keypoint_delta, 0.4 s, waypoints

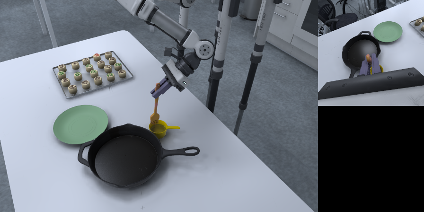R -13 628 739, -73 64 -26, -34 0 94, 6. Base. Camera 1590, 0 68 73, 100 0 0

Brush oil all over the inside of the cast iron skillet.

R494545498510514511514514499 B500500500
